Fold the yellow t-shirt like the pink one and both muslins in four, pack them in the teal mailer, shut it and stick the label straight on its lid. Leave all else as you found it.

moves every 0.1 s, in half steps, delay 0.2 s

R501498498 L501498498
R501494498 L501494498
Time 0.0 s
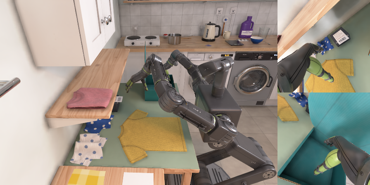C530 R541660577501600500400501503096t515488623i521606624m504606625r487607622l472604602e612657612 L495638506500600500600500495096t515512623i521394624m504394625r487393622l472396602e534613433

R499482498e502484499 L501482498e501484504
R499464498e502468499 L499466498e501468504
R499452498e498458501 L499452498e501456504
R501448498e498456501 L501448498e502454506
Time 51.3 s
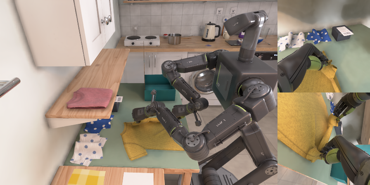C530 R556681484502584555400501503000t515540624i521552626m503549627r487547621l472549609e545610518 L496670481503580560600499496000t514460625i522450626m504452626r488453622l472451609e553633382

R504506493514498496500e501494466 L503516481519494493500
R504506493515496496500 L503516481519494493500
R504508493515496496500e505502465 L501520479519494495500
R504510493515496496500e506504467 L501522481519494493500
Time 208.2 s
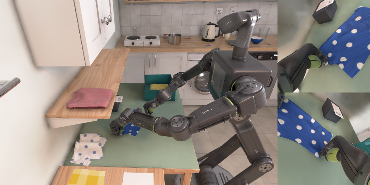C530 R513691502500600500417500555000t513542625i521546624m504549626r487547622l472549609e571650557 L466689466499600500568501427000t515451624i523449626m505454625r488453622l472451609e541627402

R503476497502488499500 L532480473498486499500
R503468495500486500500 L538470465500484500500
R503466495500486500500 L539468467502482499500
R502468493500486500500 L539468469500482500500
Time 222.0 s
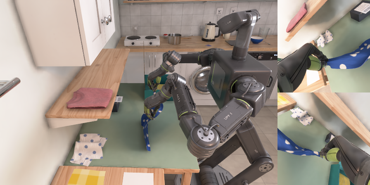C530 R521632493500600500400500505000t513543625i521546624m504550627r487547622l472549609e551611564 L514635439499600500600501495000t512458624i522449626m506450625r487453622l472451610e551609364

R532450497e502428506 L534450497e499442490
R522466498e502456501 L522466498500500500500e503458495
Re501486502
hold
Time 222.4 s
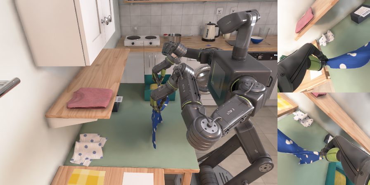C530 R527621493500600501400500504000t513543625i521546624m504550627r487547622l472549609e550594566 L521624438499600500600501496000t512458624i522449626m506450625r487453622l472451610e550599364

hold
R500498500498500501500
hold
R504498501
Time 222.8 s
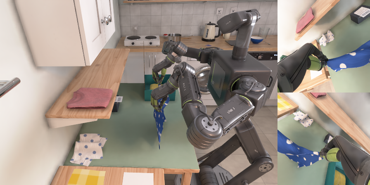C530 R527621492500600500400500504000t513543625i521546624m504550627r487547622l472549609e551592566 L521624438500600500600500496000t512458624i522449626m506450625r487453622l472451610e551597364

hold
hold
hold
hold
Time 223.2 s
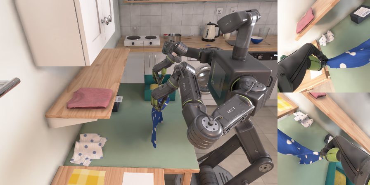C530 R528621492500600500400500504000t513543625i521546624m504550627r487547622l472549609e551592566 L522624438500600500600500496000t512458624i522449626m506450625r487453622l472451610e551597364

L501498502
hold
hold
hold
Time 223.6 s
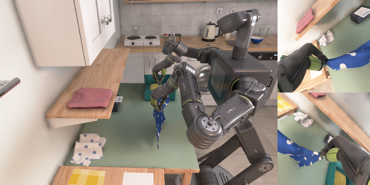C530 R528621492500600500400500504000t513543625i521546624m504550627r487547622l472549609e551592566 L521624438500600500600500496000t512458624i522449626m506450625r487453622l472451610e550597364

R504498499 L504500501
R510502499e502492501 L513510501
R515508500e504492507 L519522501
R511512501e505490505 L515526500
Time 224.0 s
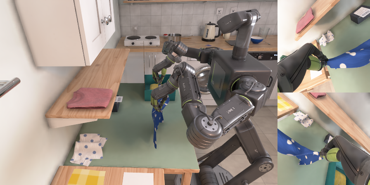C530 R528621492500600500400500504000t513543625i521546624m504550627r487547622l472549609e551592566 L522624438500600500600500496000t512458624i522449626m506450625r487453622l472451610e550597364

R502514499e504494507 L504524501502500499500
R490518501e506492507 L492528502
R480518501e506490509 L480524501500500500500
R476520502e505496505 L476524502
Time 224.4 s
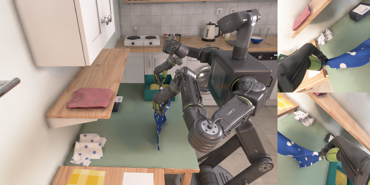C530 R529624492500600500400500504000t513543625i521546624m504550627r487547622l472549609e552591567 L523630439500600500600500496000t512458624i522449626m506450625r487453622l472451610e551600363

R476518502 L476522502
R476520502 L475522500
R474518503 L475520500
R474522503 L475520500
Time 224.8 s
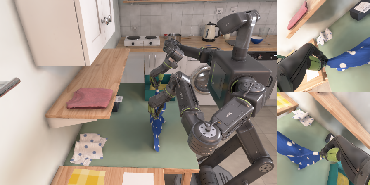C530 R523629493500600500400500504000t513543625i521546624m504550627r487547622l472549609e553590568 L518636439501600500600499496000t512458624i522449626m506450625r487453622l472451610e551604363

R474522503 L475522500
R476520502 L473520501e500502500
R476522502 L476522502e499504502
R475522500 L476522502
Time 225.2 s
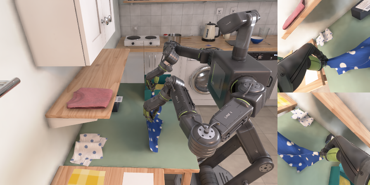C530 R517634493500600500400500504000t513543625i521546624m504550627r487547622l472549609e553593569 L512641439501600500600499496000t512458624i522449626m506450625r487453622l472451610e551607363

R477524500 L478524502
R476522502 L477522500
R476522502e499522496 L477522500
R478524502e499524496 L478524502
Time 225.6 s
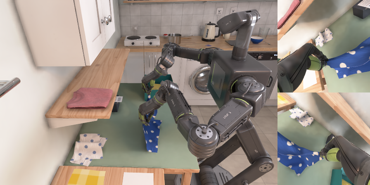C530 R511639493500600500400500504000t513543625i521546624m504550627r487547622l472549609e552596568 L506646439501600500600499496000t512458624i522449626m506450625r487453622l472451610e551608364

R478524502501500502500 L476524502
R478526502 L477526500
R477522500 L477522500
R478522502 L478522502
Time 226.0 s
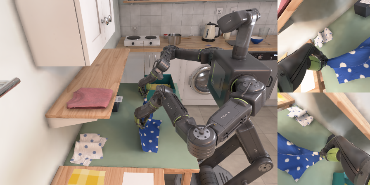C530 R506645493500600500400500504000t513543625i521546624m504550627r487547622l472549609e552600568 L500652440501600500600499496000t512458624i522449626m506450625r487453622l472451610e551610366

R476522502 L478522502
R476524502 L478522502
R476524502500500500500 L477524500
R478522502 L477524500
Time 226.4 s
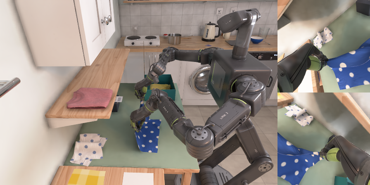C530 R500650494500600500400500504000t513543625i521546624m504550627r487547622l472549609e551603566 L495657440501600500600499496000t512458624i522449626m506450625r487453622l472451610e550613367

R478522502 L478522502
R478524502 L478522502
R480522501 L479522499
R488512501 L487514499
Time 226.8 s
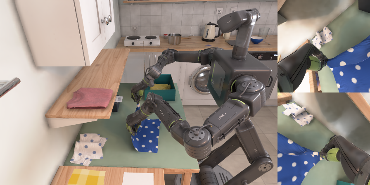C530 R494656494500600500400500503000t513543625i521546624m504550627r487547622l472549609e551606565 L489663440501600500600500496000t512458624i522449626m506450625r487453622l472451610e549615370

hold
hold
hold
hold
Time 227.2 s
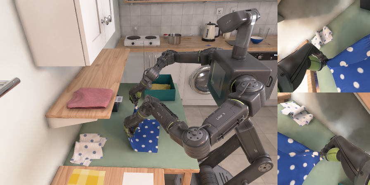C530 R492658494500600500400500503000t513543625i521546624m504550627r487547622l472549609e550608564 L486666440500600500600500496000t512458624i522449626m506450625r487453622l472451610e549617371

hold
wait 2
R516502500500502500500 L506498500500504500500
R529508500500506500500 L511500501498506501500
R535512501502506501500 L513502501499506502500
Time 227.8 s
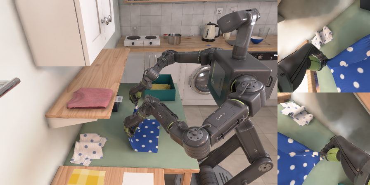C530 R492658494500600500400500504000t513543625i521546624m504550627r487547622l472549609e550608564 L486666440500600500600500496000t512458624i522449626m506450625r487453622l472451610e549617371

R535512501502506501500 L513502501501506502500
R535512499500506500500e501502504 L515504500500506500500
R533512499499506498500e501504504 L518506499500504500500
R532510497500504500500e502510501 L520506499500504500500
